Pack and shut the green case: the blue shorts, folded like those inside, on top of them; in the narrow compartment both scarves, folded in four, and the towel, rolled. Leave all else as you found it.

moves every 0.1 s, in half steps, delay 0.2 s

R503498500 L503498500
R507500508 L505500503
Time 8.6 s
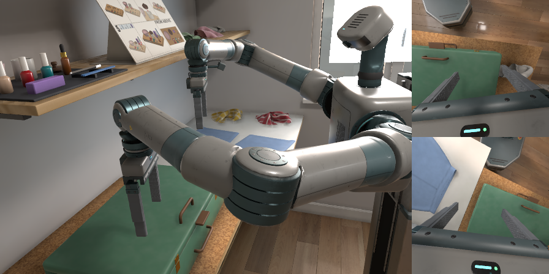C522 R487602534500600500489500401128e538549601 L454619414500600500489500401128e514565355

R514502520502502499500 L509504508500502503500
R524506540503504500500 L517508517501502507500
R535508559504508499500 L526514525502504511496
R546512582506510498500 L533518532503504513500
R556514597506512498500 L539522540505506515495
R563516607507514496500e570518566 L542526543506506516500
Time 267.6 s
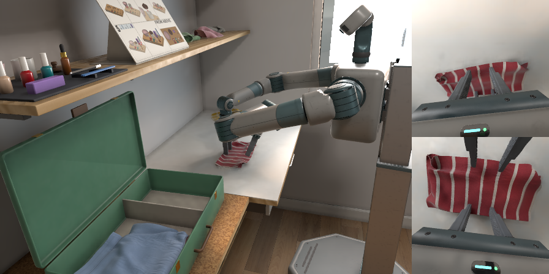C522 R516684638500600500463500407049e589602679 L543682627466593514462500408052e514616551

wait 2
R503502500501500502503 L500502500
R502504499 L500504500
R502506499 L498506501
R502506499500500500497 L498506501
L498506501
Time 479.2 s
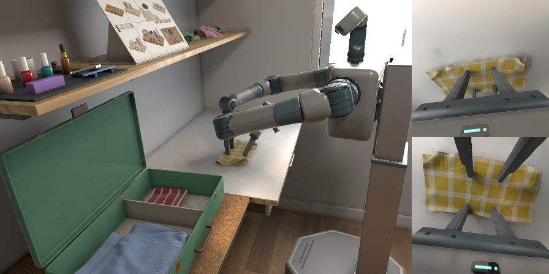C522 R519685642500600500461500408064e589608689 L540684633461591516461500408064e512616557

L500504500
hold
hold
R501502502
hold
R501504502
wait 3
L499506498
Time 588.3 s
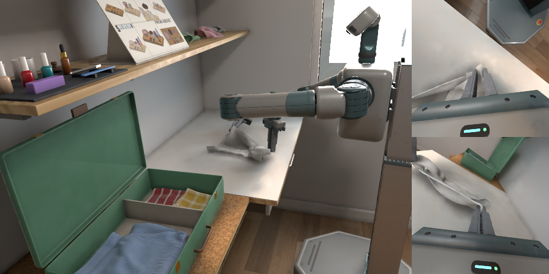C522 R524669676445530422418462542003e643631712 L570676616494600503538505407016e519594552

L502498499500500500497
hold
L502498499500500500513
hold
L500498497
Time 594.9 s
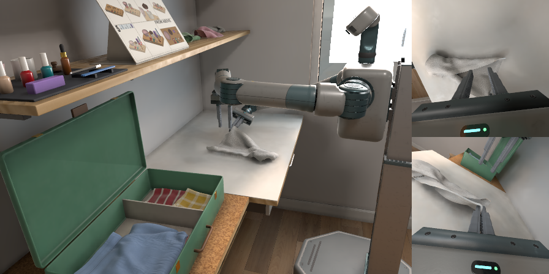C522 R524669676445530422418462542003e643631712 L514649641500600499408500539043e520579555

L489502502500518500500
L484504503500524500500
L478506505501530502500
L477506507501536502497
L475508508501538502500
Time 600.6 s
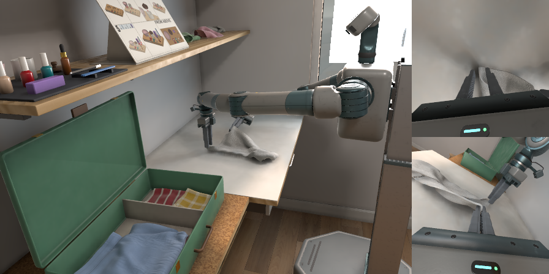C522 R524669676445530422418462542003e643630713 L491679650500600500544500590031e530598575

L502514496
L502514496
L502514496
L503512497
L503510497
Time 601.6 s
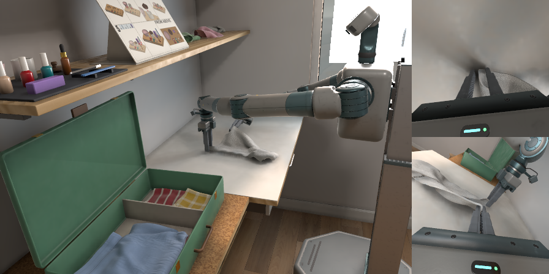C522 R524669676445530422418462542003e643630713 L490684650500600500544500590031e532602576

hold
hold
hold
L502498496500500500492
hold
L503498495500500500497
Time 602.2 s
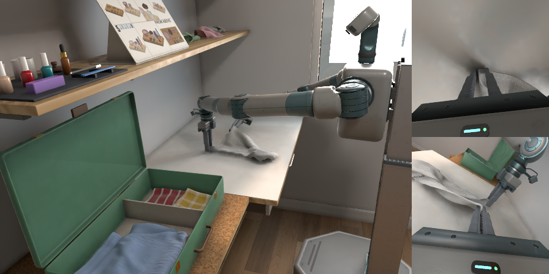C522 R524669676445530422418462542003e643630713 L490684650500600500544500590026e532602576

hold
L502496496500500500493
L502496496
L503496497500500500497
hold
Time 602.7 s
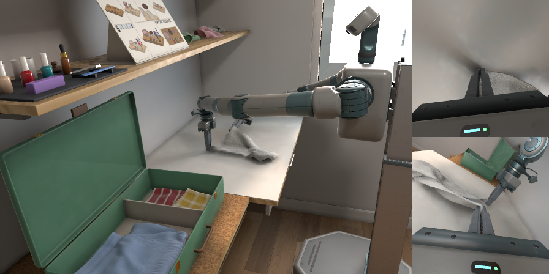C522 R524669676445530422418462542003e643630713 L490684650500600500544500590006e532602576

hold
hold
L502500496501500502497
hold
hold
hold
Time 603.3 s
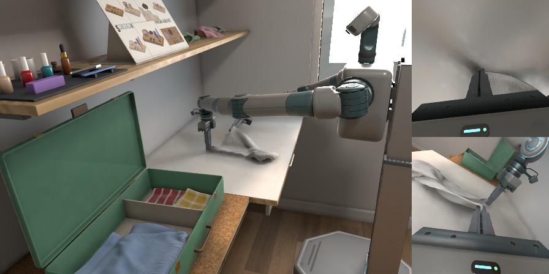C522 R524669676445530422418462542003e643630713 L491684650500600500544500590003e532602576

hold
R500496500 L503494495503498497500
L505490493507498496500
R500492503501498502500 L505482490515496493500
R500490506 L507474489518496490500
R499488508500498503500 L505466488524494488500
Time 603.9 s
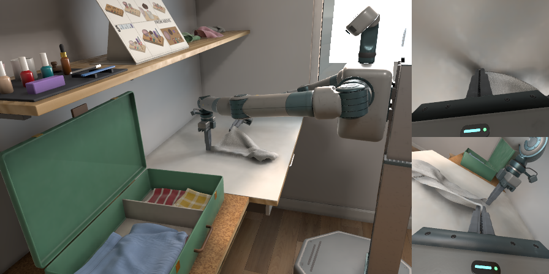C522 R524669676445530422418462543003e643630713 L491684650500600501544499590003e531602574

R499486511500498503500 L508460488527494485500
R499484511500498503500 L510458487530494485500e462500419
R501480510500498503500 L511456485531492484500e465504416
R501478507500498503500 L511454485531492484500e469504418
R502476506498498504500 L511452485533492483500
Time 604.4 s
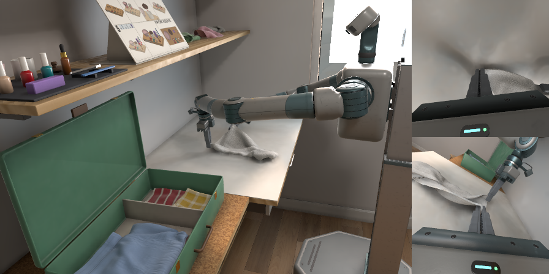C522 R523667678446529421418461541003e641629712 L492678648507598516540482590003e523601560

R503476503498496504500 L513452484530492482500
R503474500 L513450484528490481500
R503470497498496504500 L513450484526488481500
R503468495 L513450484523486478500
R506464495497496503500 L514450485522486476500
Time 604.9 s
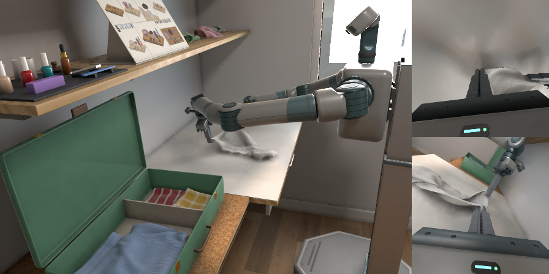C522 R523663680447527420418460540003e641628713 L494669646516592536532461586003e518602543

R506462495497496503500 L515450484522484476500
R508458493497494503500 L517450483522484476500
R508456493 L517448483520484477500
R509454492497496503500 L517446483522484476500e497512447
R509452492497496503500 L518446482520484477500
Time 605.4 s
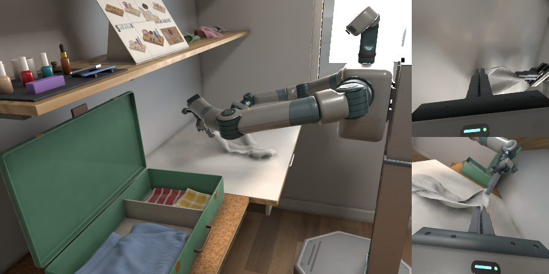C522 R524657679449525418418459539003e641626714 L496660643524582551516444582003e516605531

R511450491497496503500 L518444482522484476500
R511448491497494503500 L520444483522484476500
R511446491 L520442483522484476500
R511446491498494504500 L521442482520484475500
R513446491 L523438480518486474500
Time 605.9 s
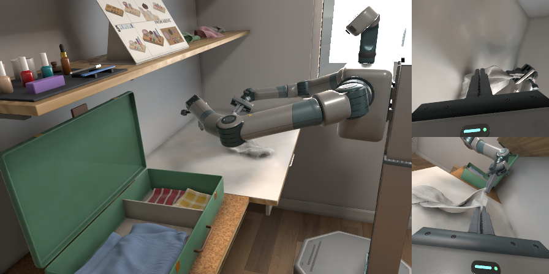C522 R526648678450523416417459538003e642623715 L499650640530570565498432574003e516607519

R515444490498496504500 L526438481516486473500
R516442489498494504500 L528436481515488471500e504508462
R519440489497494505500 L531436478514488470500e505504459
R522438486497494505500 L536434477514490470500
R527436485497494505500 L537432476512488468500
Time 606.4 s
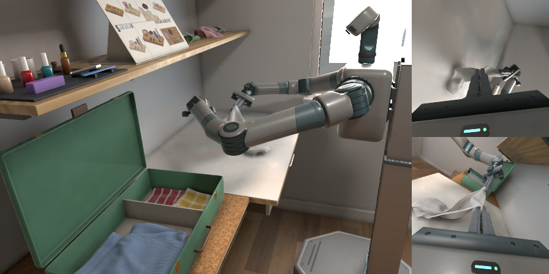C522 R528637676452521415417458536003e644620717 L504638637533556576479426564003e517610508

R528432484498494507500e513476512 L540430476512488468500
R531430484498494507500 L542428475511488470500
R531428484498494507500 L543426476511490470500
R533426483498494504500 L544426475512490468500
R533426483498494504500 L543424476512490468500e509498461
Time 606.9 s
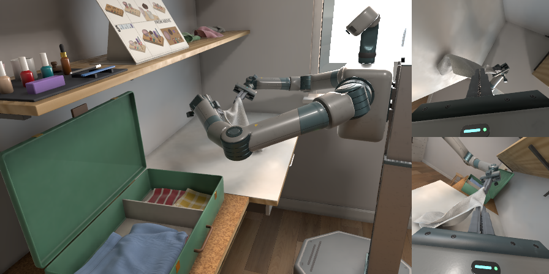C522 R532625674455518412417455534003e647616720 L511625632537542583458428555003e518610499

R534422481498494504500 L543422476512490468500
R534420481497494505500 L543418479511490470500
R535416483497494505500 L543414479510492468500
R535414483498494507500 L543410479510494468500
R535410483498494507500 L541410480510496468500e505488478
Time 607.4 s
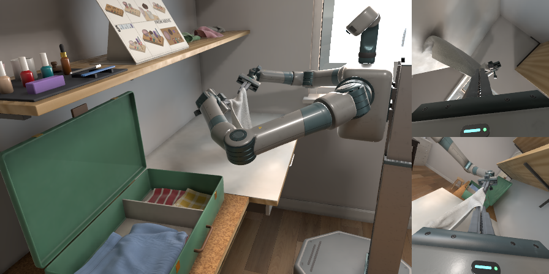C522 R538610670458515411417453531003e651611723 L519610628538528588440434546003e520610490

R534412484 L538412480508496469500
R532418485497496505500 L535418483508496472500
R528432489498496504500 L530432485506496479500
R523450490 L523448490504498483500
R515468495 L513468494
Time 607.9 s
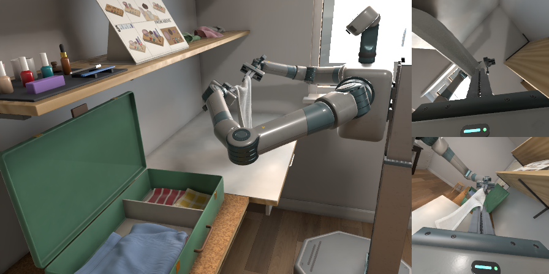C522 R545593668460512409418451530003e655605725 L526593624539515591426446540003e521607484

R507482496498498501500 L507484496502500493500
Re494496500
hold
hold
hold
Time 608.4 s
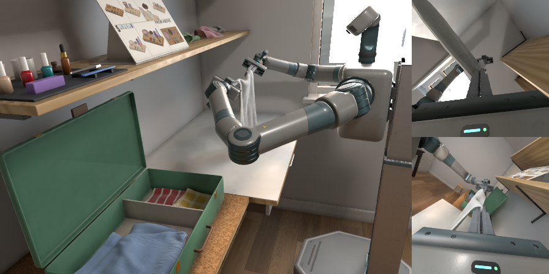C522 R547587667461511409418450529003e655603725 L529587623539510592422451539003e522606483

hold
hold
L503498500
R504500499 L503498503
hold
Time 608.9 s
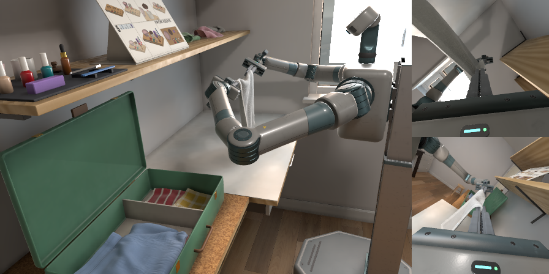C522 R547587667461510408418450529003e656603725 L529587623539510592422451539003e522606483

hold
R502498499501500502500 L502498499
R502498499
hold
hold
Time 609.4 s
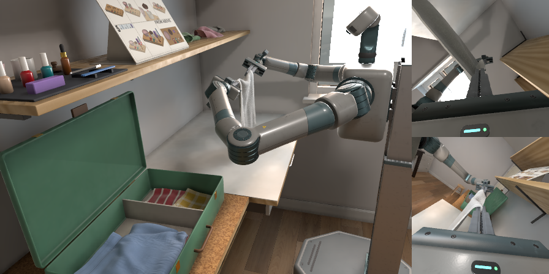C522 R547587667461511409418450529003e656603725 L529587624539510592422451539003e521606483

hold
hold
hold
hold
hold
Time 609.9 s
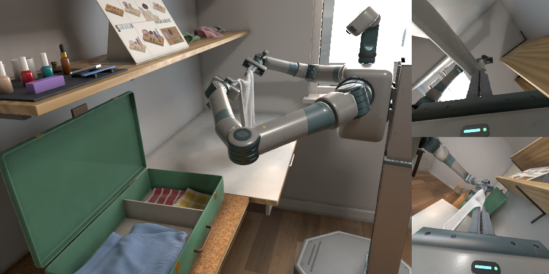C522 R547587667461511409418450529003e656603725 L529587624539510592422451539003e522606483

hold
hold
hold
hold
hold
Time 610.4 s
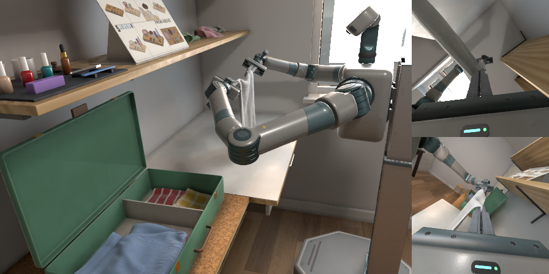C522 R547587667461511409418450529003e656603725 L529587624539510592422451539003e522606483

hold
hold
hold
hold
hold
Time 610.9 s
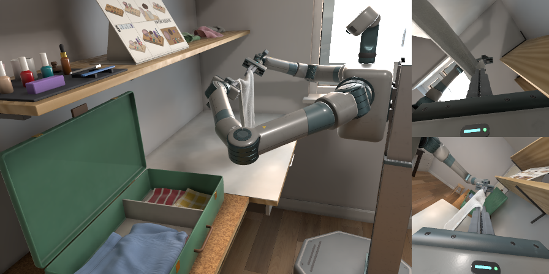C522 R547587667461511409418450529003e656603725 L529587624539510592422451539003e522606483

hold
hold
hold
hold
hold
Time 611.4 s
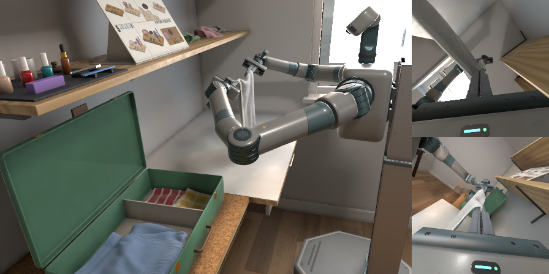C522 R547587667461511409418450529003e656603725 L529587624539510592422451539003e522606483

hold
hold
hold
hold
hold
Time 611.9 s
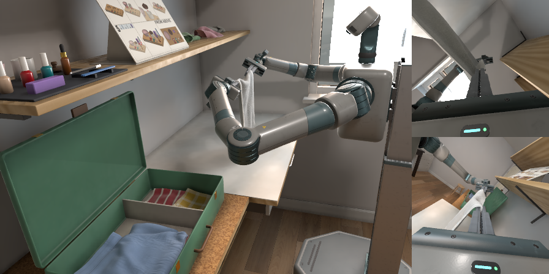C522 R547587667461511409418450529003e656603725 L529587624539510592422451539003e522606483

hold
hold
hold
hold
hold
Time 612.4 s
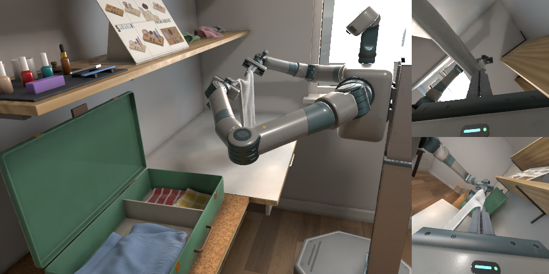C522 R547587667461511409418450529003e656603725 L529587624539510592422451539003e522606483

hold
hold
hold
hold
hold
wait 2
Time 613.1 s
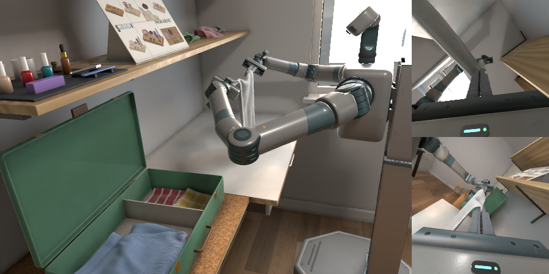C522 R547587667461511409418450529003e656603725 L529587624539510592422451539003e522606483

hold
hold
R503498497500500497500 L503498497500500497500
R503498500498500494500 L502498496498498494500
R503498500495500488500 L502498496495498488500
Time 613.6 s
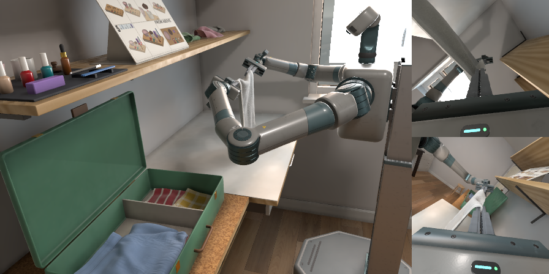C522 R547587667461511409418450529003e656603725 L529587624539510592422451539003e522606483

R504498502493502485500 L500496494493498485500
R504498502493502482500 L500496494491498484500e499486496
R505498503493502482500 L499498496492498481500
R504496502494500484500 L500498497491498484500
R504496502494500487500 L500498497494498487500
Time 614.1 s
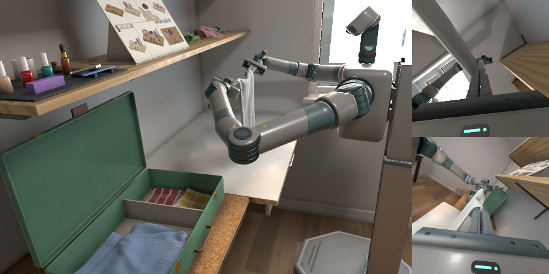C522 R548587667461511409415458532003e656602726 L529587623539510592418459539003e522605482

hold
R502498499498500494500 L502498496
hold
hold
hold
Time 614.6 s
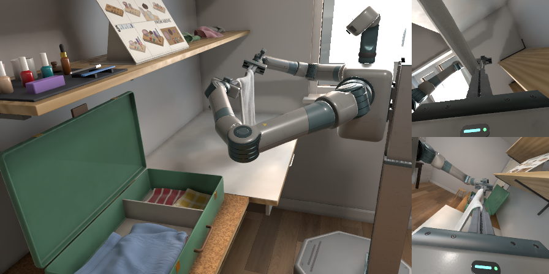C522 R548587668462511408412466533003e656601726 L528587623539510592415466540003e522603481

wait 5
R502498499499502496500 L502498499499500496500
R502498499495502491500 L502498499497500490500
R503500500493502485500 L502500499494498484500
R504500499490502479500 L502500499490498479500
R503500500488504474500 L502500499488498474500
R503500500487504469500 L503500497487498469500
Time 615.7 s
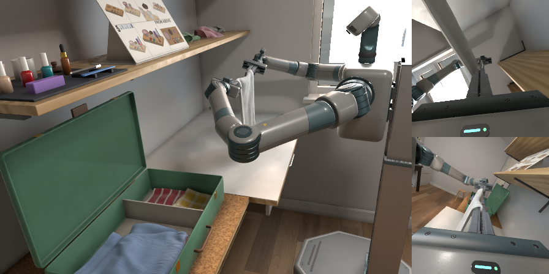C522 R548587668461510408411471535003e656601726 L528587623539510592413471540003e522603481

R503500500487504466500 L502500496485496468500e499488498
R503502500486504465500 L500500497485496468500
R503500500486504465500 L500500497484496466500
R503500500484504466500 L502502499486496465500e500506503
R503502500484506466500 L502502499486496465500
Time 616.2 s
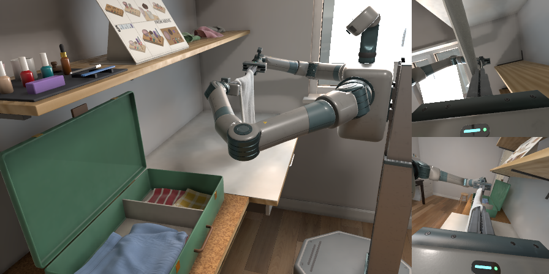C522 R548588668461511408408494538003e657599726 L528588622539511591409493540003e522601480

R503502500484506466500 L503502497486496465500
R502500499486506465500e501484502 L503500497486496465500e500508503
R502500499486504465500 L503500497486496465500
R503500497486504465500 L502502499484496466500
R503502497486504465500 L502502499484496466500
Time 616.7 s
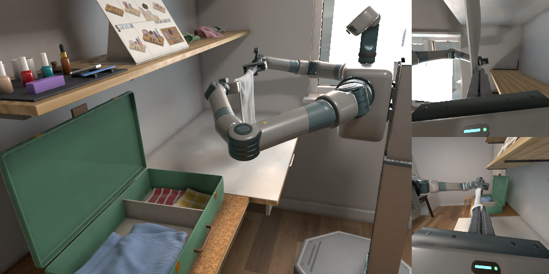C522 R548588668460510409411519541003e658598727 L528588622539510592409519537003e522601480

R502502499486504465500 L502502499484496466500
R502502499486504465500 L502502499486496465500e500508503
R502500499484504466500 L502500499486496465500e499516508
R503502497484504466500 L502500499486496465500
R503502497484504466500 L502500499486496465500
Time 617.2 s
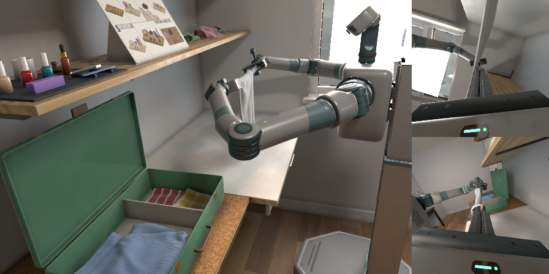C522 R548589668461511409419544540003e659595727 L528589622539510592415543531003e522601480

R503502500486504465500 L503502497486496465500
R503500500486504465500 L503502497486496465500e500508506
R503500500486504465500 L503502497484496466500
R502500499486504465500e497486500 L502502499484496466500
R502502499486504465500 L502500499484496466500
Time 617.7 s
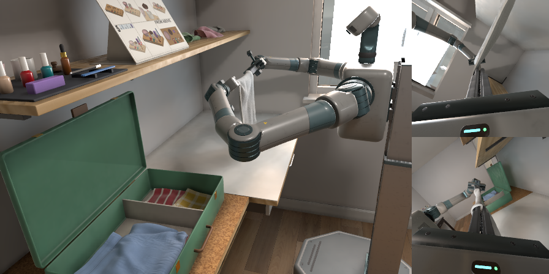C522 R548589668461511409433565536003e659593727 L528590622539510592428565524003e522602480

R502502499484504466500 L502500499486496465500e500506503
R503502497484504466500 L502502499486496465500
R502502499484504466500 L502502499486496465500
R502502499487504466500 L502502499486496465500
R502502499488504468500 L502500499487496469500
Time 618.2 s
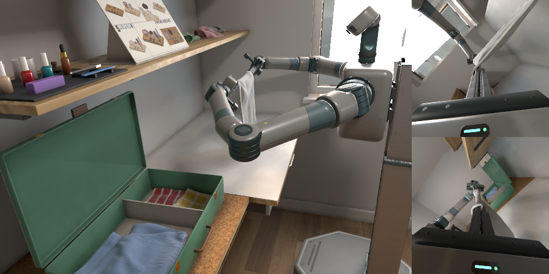C522 R548590668461511409452582530003e659591727 L528590622539510592445582514003e522602480

R503500497488504471500 L503500497488498471500e500508503
R503500497490502477500 L503500497490498477500e499516508
R504500499493502482500e497490500 L503500497493498482500
L502498499
R502498499498500494500
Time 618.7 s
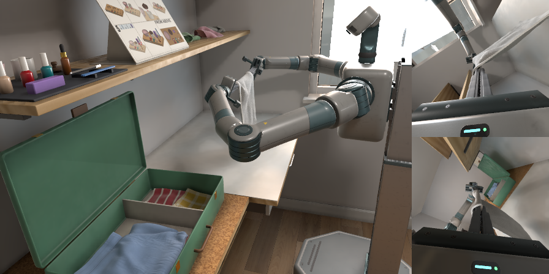C522 R548591668461511409470592524003e660589727 L528591622539510592462592506003e522602480

hold
R502498499499500498500 L502498499499500498500
hold
hold
hold
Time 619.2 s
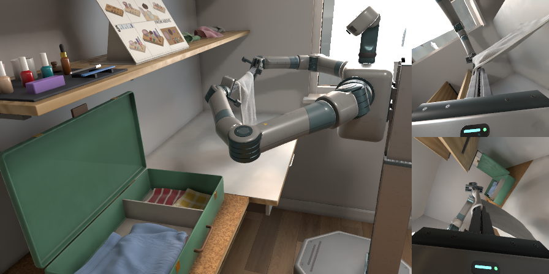C522 R548591668461511409473593523003e659588727 L528591622539510592465593505003e522603480

hold
hold
hold
hold
hold
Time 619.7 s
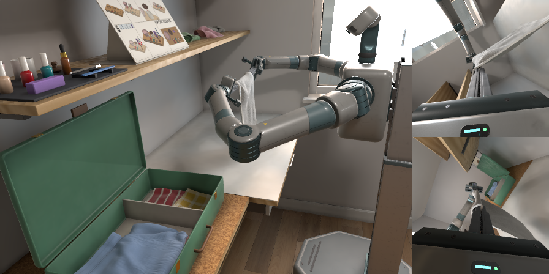C522 R548591668461511409473594523003e660588728 L528591622539510592465594504003e522603480

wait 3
R500498500499500496500 L500500500499500496500
R497500500495502491500 L498502501497498490500
R494504502493502482500 L494504502493498482500
R490506503490504477500 L491506502490498477500
R488508505488504471500 L488508505487496472500e498514513
R484510506484504466500 L485510505484496466500e497518518
R482512507484504463500 L482512507484496463500
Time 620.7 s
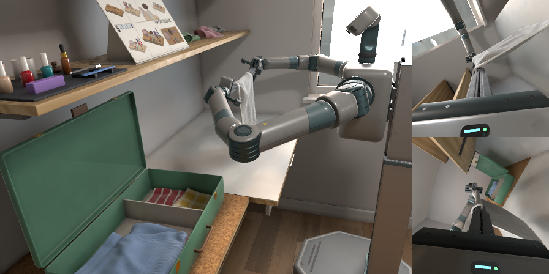C522 R547592669461511409480596520003e659588727 L527592623539510592472596502003e522603480

R482514507483504462500 L480514507483496462500e497518518
R482514507483504462500 L481514508483496462500e497520518
R482512507483506462500 L482514507483494462500
R482512507483506462500 L482514507483494462500
R481512508483506462500 L482512507483494462500e497512515
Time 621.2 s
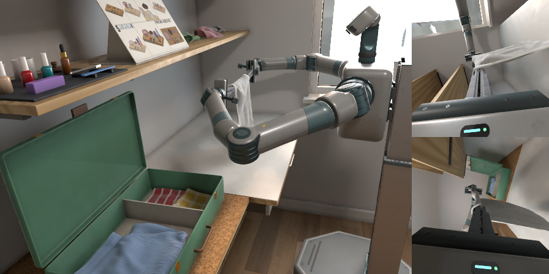C522 R543594670461511408504599510003e655587726 L523594624539510591495599491003e521606483

R481514508483504462500 L480512507483496462500e497516521
R481514508483504462500 L480514507483496462500
R481514508485504461500 L480514507483496462500
R481514508485506461500 L481514508485494461500e497512518
R481512508485506461500 L481514508483494462500e497516521
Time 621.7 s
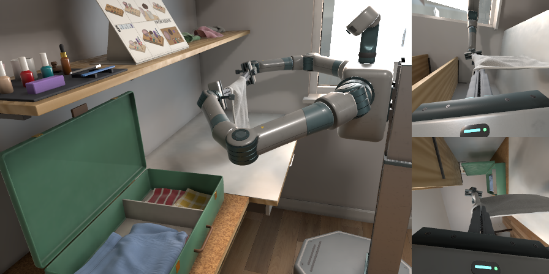C522 R539597672461510409530595498003e650586725 L519597626539511591522595480003e521608486

R481514508483506462500 L481514508483494462500e497518524
R480514507483504462500 L480514507483496462500e497516524
R478516508485506461500 L478516508483496462500e498520525
R478514508486506462500 L478516508482494460500
R478514508486506462500 L478516508480494462500
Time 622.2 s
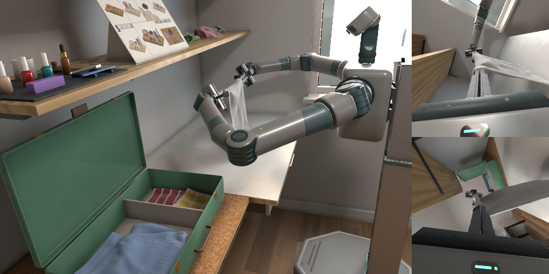C522 R535601674461511409554583487003e646585724 L515600628539511591546584471003e521610489

R479516510486506462500 L478514508482494463500
R478516511485506461500 L477516510482494463500e494500524
R476518512485506461500 L477518510482494463500e497512527
R475516511485506461500 L474518509482494463500
R477518510487506461500 L474518509482494463500
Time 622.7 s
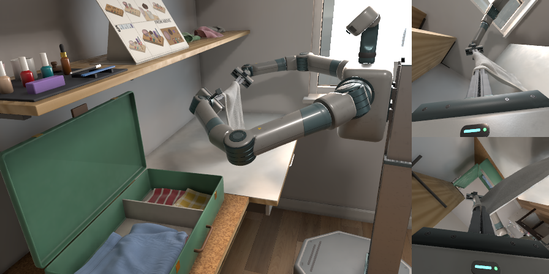C522 R530604676460512409573565477003e640584722 L510604630539512591567565463003e520611492

R477516510487506461500e455494478 L475516508482494463500e497508527
R478516511486506459500e454496477 L477516510480494462500e496510530
R477516510485506461500e451500476 L477516510480494462500
R478518508485506461500 L477518510480494462500
R478518508486506462500 L478518508482494463500
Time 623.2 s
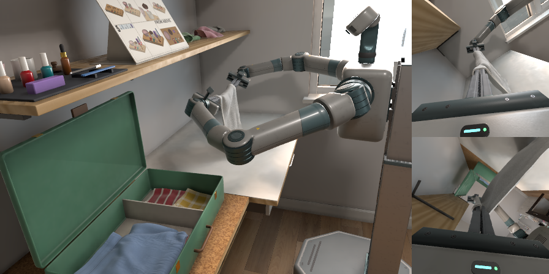C522 R525608678460514409586541469003e633583719 L505608632539513591582541459003e519613497

R481518508486506462500 L480518507482494463500e497504527
R481516508486506462500 L480516507482494463500e498508528
R481516508486506459500 L482516507482494463500e498508528
R482516507486506459500 L482516507482492463500e495500525
R484518509486508459500 L482518507480492464500e497498521
